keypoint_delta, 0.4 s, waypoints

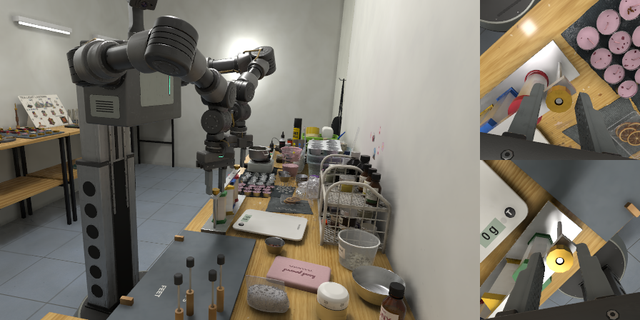R -64 319 924, 0 100 0, -75 0 -66, 35. L 0 317 1222, 0 100 0, 89 0 45, 35. Base. Camera 461, 1 24 97, 100 -4 0

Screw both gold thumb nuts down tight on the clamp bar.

R500500500455500518546500481 L498500500463500528541500470 B500500500
